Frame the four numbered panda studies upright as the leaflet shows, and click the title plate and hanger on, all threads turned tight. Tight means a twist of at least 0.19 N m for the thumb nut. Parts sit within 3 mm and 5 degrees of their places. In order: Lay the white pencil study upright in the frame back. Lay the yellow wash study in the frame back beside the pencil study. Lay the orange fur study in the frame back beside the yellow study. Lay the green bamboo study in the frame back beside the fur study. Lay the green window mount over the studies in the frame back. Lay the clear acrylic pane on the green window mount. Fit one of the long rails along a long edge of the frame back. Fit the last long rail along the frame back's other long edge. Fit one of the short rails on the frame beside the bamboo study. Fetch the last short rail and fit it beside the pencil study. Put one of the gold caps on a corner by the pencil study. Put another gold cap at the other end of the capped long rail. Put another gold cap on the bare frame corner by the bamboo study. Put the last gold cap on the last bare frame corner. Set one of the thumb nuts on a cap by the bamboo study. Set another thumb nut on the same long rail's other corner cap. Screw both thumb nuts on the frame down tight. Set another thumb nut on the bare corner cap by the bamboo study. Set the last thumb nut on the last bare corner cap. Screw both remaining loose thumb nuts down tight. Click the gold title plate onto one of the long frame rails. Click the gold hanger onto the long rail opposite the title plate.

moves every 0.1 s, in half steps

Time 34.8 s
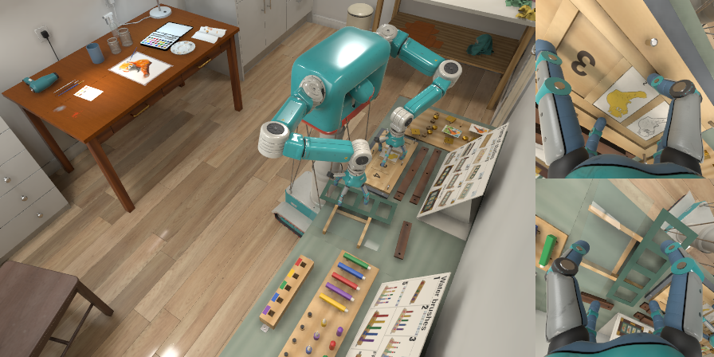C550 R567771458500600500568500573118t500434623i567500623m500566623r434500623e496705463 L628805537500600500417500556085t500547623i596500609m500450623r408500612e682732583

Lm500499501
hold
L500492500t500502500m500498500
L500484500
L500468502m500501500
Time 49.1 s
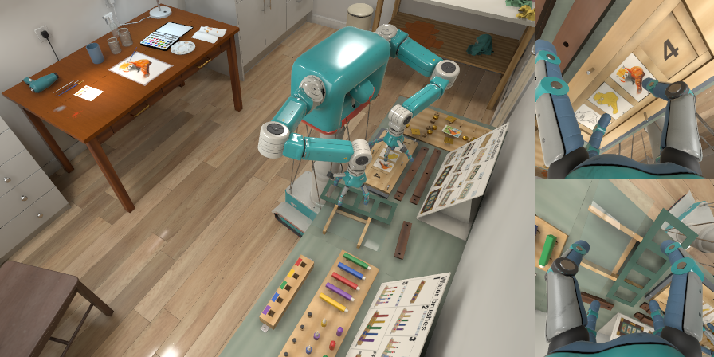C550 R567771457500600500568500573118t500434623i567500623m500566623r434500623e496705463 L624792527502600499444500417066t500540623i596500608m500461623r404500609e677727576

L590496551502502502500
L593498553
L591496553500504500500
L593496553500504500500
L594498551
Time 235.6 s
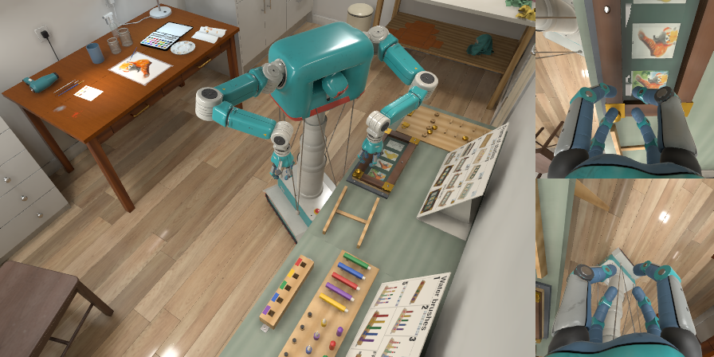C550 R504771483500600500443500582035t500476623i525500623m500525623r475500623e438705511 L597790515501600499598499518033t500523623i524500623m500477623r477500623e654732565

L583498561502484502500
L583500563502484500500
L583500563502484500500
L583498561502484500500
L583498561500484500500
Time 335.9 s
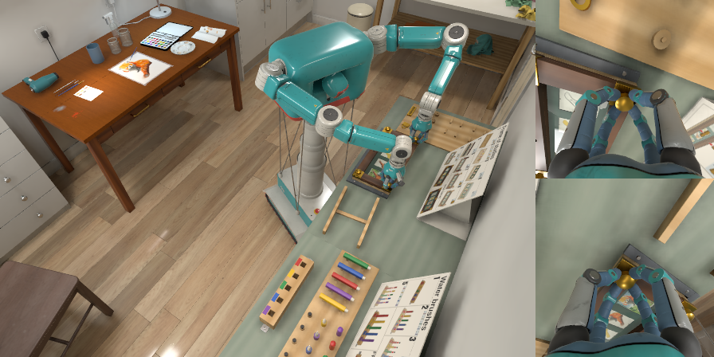C550 R616798488500600499427501568018t500484623i517500623m500516623r485500623e548734516 L660798553501600500586499550020t500517623i517500623m500484623r484500623e688705608

R498496502498612498500 L498496502500612500500r511500495
R498498502498616500500t500509495i486500494r511500494 L500496502500618500500
R498498504500616500500t500511495i485500493m501486493r513500493 L500498502500616500500e500498500
R498498504500618500500t500512494i483500492m501484492r515500492 L500498502500618500500t500491496m500514493r512500494
R498498504500618498500t500512493i482500491r516500491 L500496502500618500500t500490496i485500493m500515492r514500493
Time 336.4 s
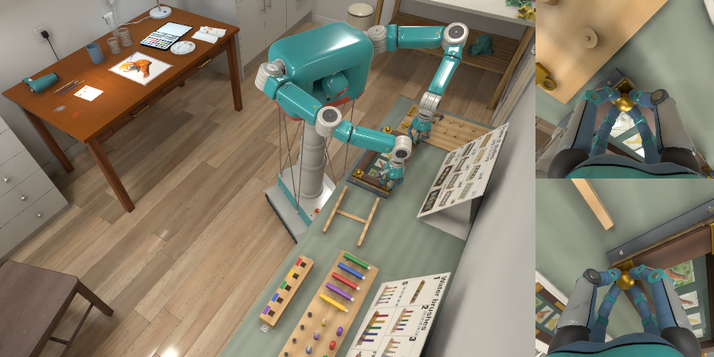C550 R615798488500600499537501593018t500484623i517500623m500516623r485500623e548735516 L660798553501600500578500438019t500517623i517500623m500484623r484500623e688704607

R500498504500618498500i483500491 L500498502498618500500t500490495i484500492m500516491e500496502
R500498504500618500500e502496502 L500498502498618500500t500489495i483500492m500517491r516500492
R500498506500616500500t500512494 L500496500500616500500
R500496506500616500500 L500498500500616500500
R500496506500616498500 L500498500500616500500
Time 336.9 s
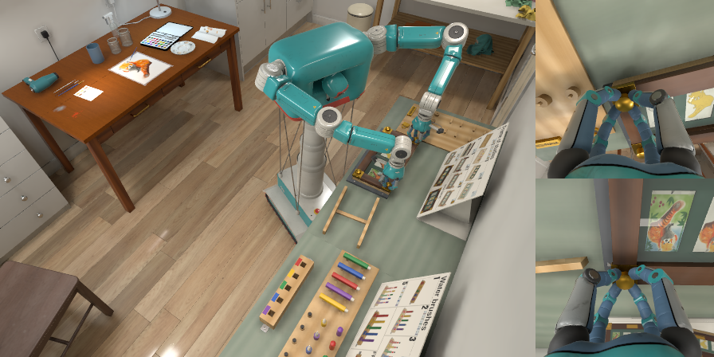C550 R615798488500600499600500508018t500485623i516500623m500516623r485500623e548735516 L660798553501600500480500402019t500516623i517500623m500484623r484500623e688704607

R502498506498618498500 L500496500500618500500e498496496
R502498506500616500500 L500498500498618500500
R502498506500618498500 L500498500498618500500
R502496506498616498500 L500498500500616500500
R502496504500616498500 L500498500500616500500e498496496
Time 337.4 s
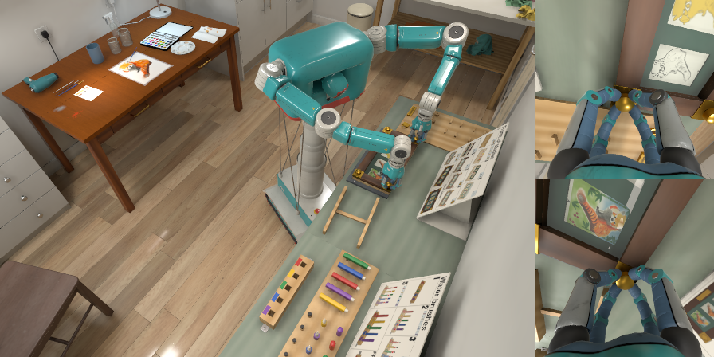C550 R615798488500600499552499415018t500485623i516500623m500516623r485500623e548736516 L660798553501600500403501474019t500516623i516500623m500484623r484500623e688704607

R502498504500616498500 L500498500500616502500
R502498504500618498500i484499492 L500498500500618500500
R502498504500616498500 L498498500500618500500
R502498504500616500500e504496502 L498498500500618500500e498498498
R502498502498616500500 L498498500500616500500
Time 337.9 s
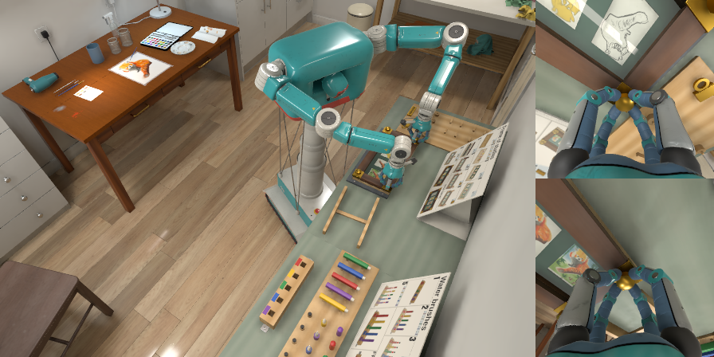C550 R615798489500600499447499415018t500485623i516500623m500516623r485500623e548737516 L660798553501600500434501575019t500516623i516500623m500484623r484500623e687703607

R502498502498618498500 L498498500500618500500
R502498502498616498500 L498498500500618502500e500496500
R502498502500618498500 L498498500500618502500
R502498502500610498500 L498498500500608500500
R500498502500568500500 L498498500500568500500
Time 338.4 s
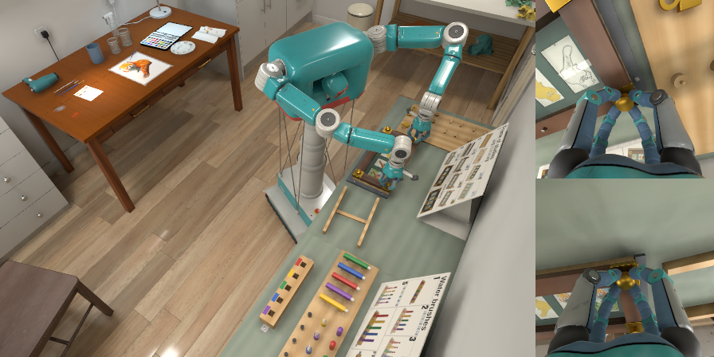C550 R615798489500600499400500503018t500485623i517500623m500516623r485500623e548738517 L660798553500600500531500595019t500516623i516500623m500484623r484500623e687703607

L498498500500524500500
Rm501483491
hold
Rt500509496i487500495m501487494r512500494 Lt500492496i488500494m500513494r512500494
Rt500503498i496500498m500495498r504500498 Lt500497499i496500498m500504498r504500498
Rt500499500i501500500m500501500r499500500 Lt500501500i501500500m500499500r499500500
Rt500498500i502500500m500502500r498500500 Lt500502500i502500500m500498500r498500500
Rt500497500i503500500m500503500r497500500 Lt500503500i503500500m500497500r497500500
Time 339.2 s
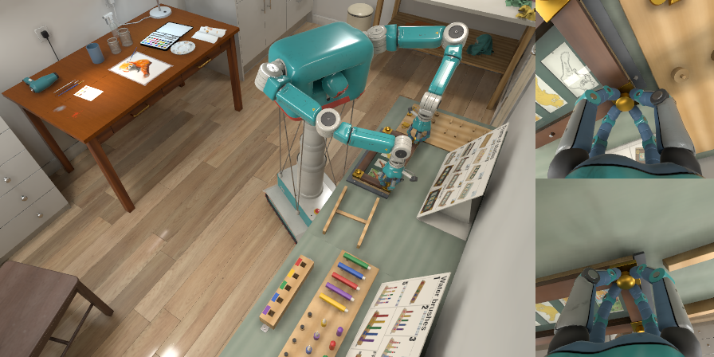C550 R615798489500600499400500506021t500483623i519500624m500518624r484500623e549738517 L660798553500600500535500594022t500518623i518500623m500483623r483500623e687703607

Rt500496500i503500500m500504500r496500500 Lt500503500i503500500m500497500r497500500
Lm500497500
Rr497500500 Li502500500
R500496500498494500500t500499500r498500500 L500496502500492500500m500498500r499500500
R500496500500452500500t500499500r498500500 L500496502500452500500r499500500
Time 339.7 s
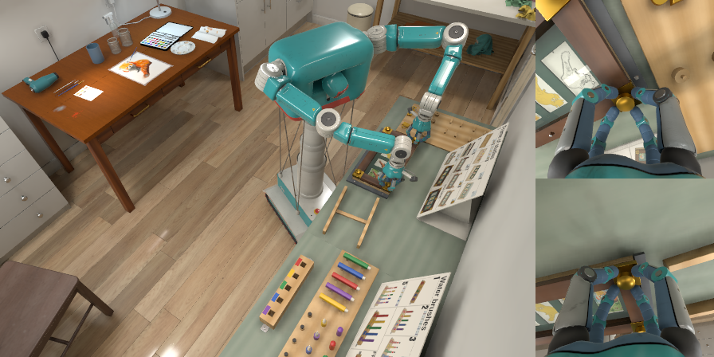C550 R615798489500600499400500504029t500479623i522500624m500522624r480500623e549738517 L660798553500600500533500594029t500522623i521500623m500479623r479500623e687703607

R498494502500406500500 L500496502500408500500e500498500
R498496502500388500500 L500496502500388500500
R498496502500386500500 L498496502500384498500
R500496502502382502500 L500498502500382498500e498498496
R498496502502382502500 L500496502500382500500
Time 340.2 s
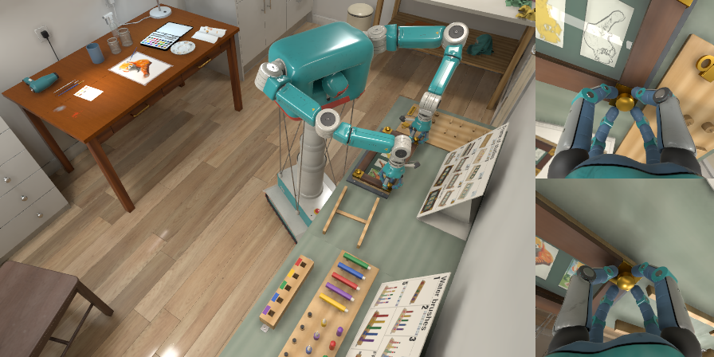C550 R615798489500600499442499418030t500478623i522500624m500522624r478500623e548737517 L660798553501600500439501579030t500522623i522500623m500478623r479500623e687703607

R500496502500382500500 L498496502500382500500
R498498500500384500500 L498498502500382500500e500500500
R498498500500384502500 L500498502498384500500
R498496502500382502500e502490496 L500496500500384500500
R500496502502384500500 L498496502500384500500
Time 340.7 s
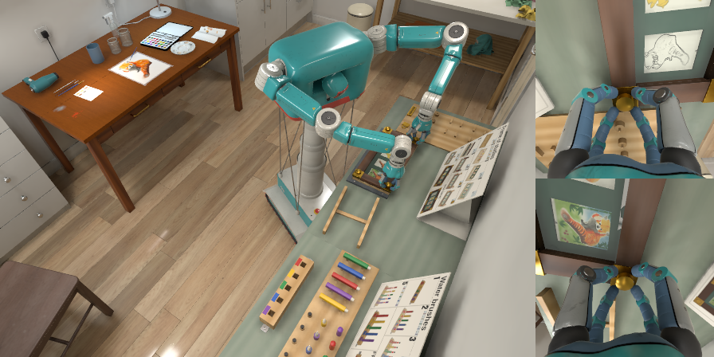C550 R615798489500600499548499412030t500478623i522500624m500522624r478500623e548736516 L660798553500600500402500480030t500522623i522500623m500478623r479500623e687703607

R500496500502384500500 L498498502500382500500
R500498502500384502500 L500498502500382500500e500500500
R500496502500382502500 L500496502500382500500
R498496502502382500500 L498496500500384498500
R498498502502384500500 L500498502500384498500e498498496
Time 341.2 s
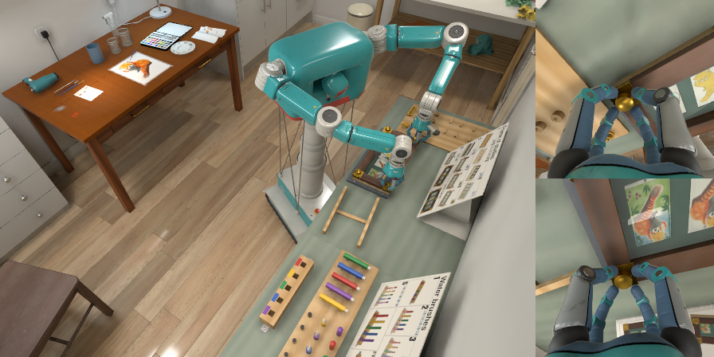C550 R616798489500600499600500503030t500478623i522500624m500522624r478500623e548735516 L660798553500600500474500403030t500522623i522500623m500478623r479500623e688704607

R498498502500384500500 L500498502500382500500
R500496502500382500500 L498496502500382500500
R498496502500384502500 L500498502500384500500
R500496502500382502500 L500498500500384500500e500496500
R500498502500384500500 L500496502500384500500
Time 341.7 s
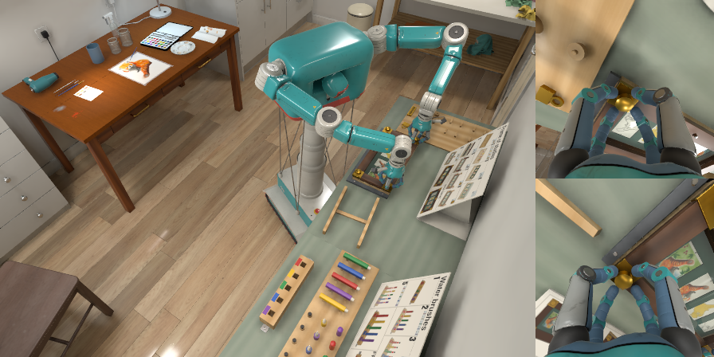C550 R615798489500600499552500586030t500478623i522500624m500522624r478500623e548735516 L660798553500600500567500426030t500522623i522500623m500478623r479500623e688704607

R498498500500384500500 L498496500500382500500
R498498500500384500500e500492496 L498498502500382500500
R500496502500382502500 L500498502500382500500
R500496502500382500500 L500496502500382500500e500498500
R498498502502390500500t500504500i495500499m500495499r504500500 L498496502500390500500t500495500i495500500m500504500r504500500
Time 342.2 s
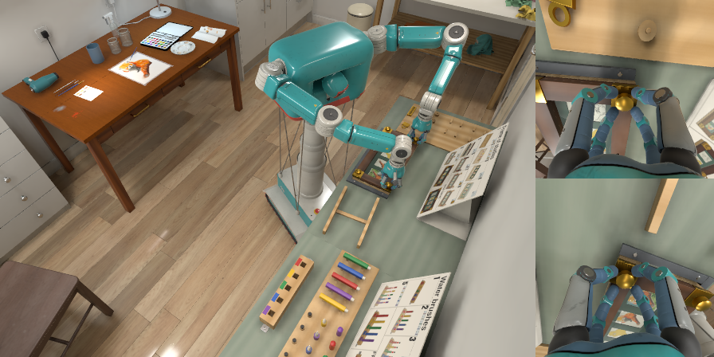C550 R616798489500600499437501578030t500478623i522500624m500522624r478500623e548734515 L660798553500600499592500538030t500522623i522500623m500478623r479500623e688704608

R498498500500432500500t500505500i494500499m500494499r505500500 L498498500500432500500t500494500m500505500r505500500
R500496502t500505500i494500500m500494500 Lt500494500i494500500m500505500r505500500
R500496502500496500500t500505500i499500500m500495500r505500500 Lt500499500i494500500m500505500r505500500
Rt500500499m500501500r505500500 Lt500500499i499500499m500505500r505500500
Rt500502499i497500499m500498499r501500500 Lt500495498i495500498m500503498r503500498
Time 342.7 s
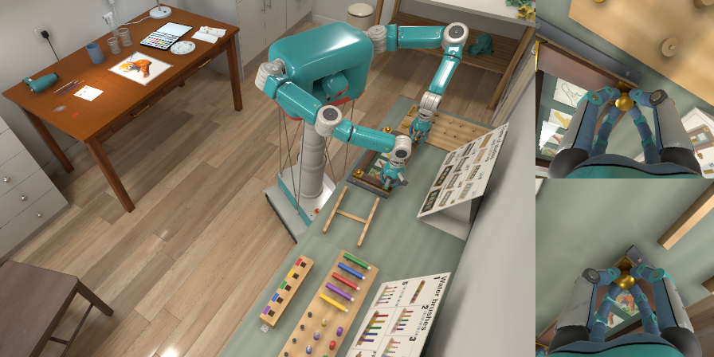C550 R615798489500600499417501555022t500482624i519500624m500518624r484500624e548733515 L660798553500600499577500564021t500518624i517500624m500483624r484500624e688704608

Rt500506497i490500496m500491496r506500497 Lt500490496i489500494m500509495r509500495
Rt500510496i485500494m500486494r511500494 Lt500489495i486500493m500511493r512500493
R500496502500508500500m500486494 L498496502500508500500
R500496502500548500500t500509496i486500494r511500494 L498496502500548500500i487500494m500511495r511500495
R500496502498590500500 L498496502500590500500t500491496e498498496
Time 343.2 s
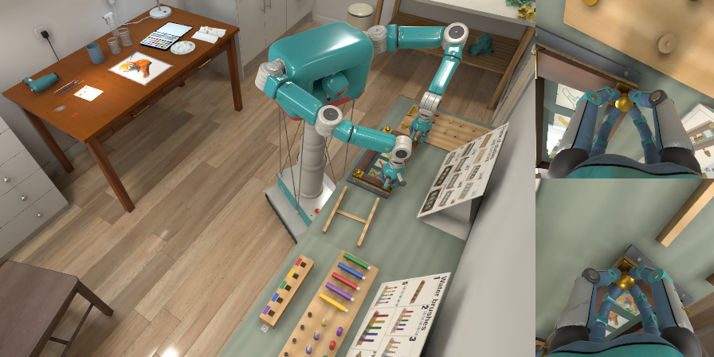C550 R615798488500600500427500568019t500484623i517500624m500516623r485500623e549734516 L660798553500600500586500551018t500516623i516500623m500484623r485500623e688704608

R498498502498606498500 L498496502500608500500
R498498502498612498500 L498496502500614500500
R500498504500614500500i487500494m500488494r510500495 L500498502498616500500e498498498
R500498504500612500500 L500498502498614500500
R498498504500610498500t500509496m500487494r511500495 L500496502500614500500
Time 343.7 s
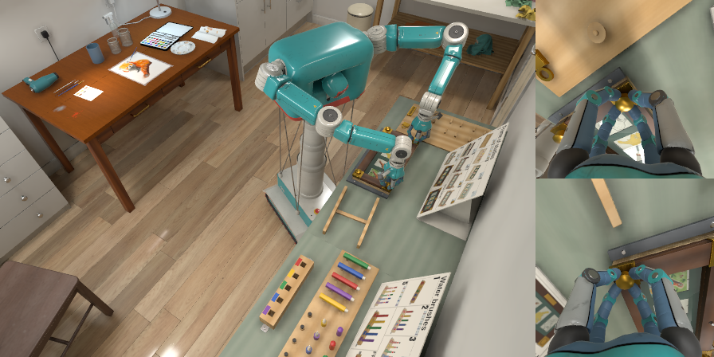C550 R615798488500600499522501598018t500484623i517500623m500516623r485500623e549735516 L660798553500600499587499450018t500516623i516500623m500484623r485500623e688704607

R500498504500612498500t500511495i485500492m500486493r513500493e498498498 L500498500500614500500
R500498504500612500500t500512494i484500491m500485492r515500492 L500498500500614500500
R500498504500612500500i483500491m500484492 L500498502498616500500t500491496i487500494m500512494r512500494e498498496
R500498504500612498500r516500492 L500498502498614500500t500490495i485500493m500514493r514500493
R500498504498604498500i484500492 L500498500500606500500t500488494i484500492m500516492r515500492
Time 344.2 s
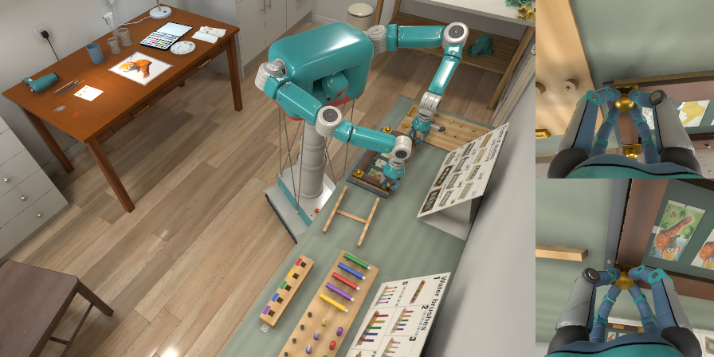C550 R615798488500600499592500540018t500484623i516500623m500515623r484500623e548735516 L660798553500600500507500400018t500516623i516500623m500484623r484500623e688704607

R500498504500566500500 L500498500500568500500i483500491r516500491
R500498504500524500500
hold
hold
R500498504500526500500t500515493i480500490m500480489r520500489 L500496500500526500500t500486493i480500489m500520489r519500489
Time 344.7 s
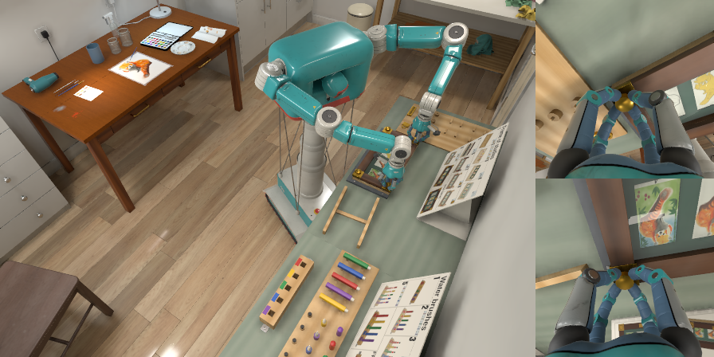C550 R615798488500600499600500500018t500484623i516500623m500515623r484500623e548735516 L660798553500600500467500406018t500515623i516500623m500484623r485500623e688704607

R500498504500554500500t500522486i470500480m500470479r530500479 L500496500500554500500t500478486i470500479m500530479r529500479
R500498504500564498500t500525483i466500475m500466474r533500474 L500496500500564500500t500475483i466500474m500534474r533500474e498498496
R500498504500564498500t500525483 L500496500498564500500t500475483i466500474r534500474
R500496504500566500500i467500475m500466474r533500474 L500496500498566500500
R502496504500566500500 L500496500500566500500
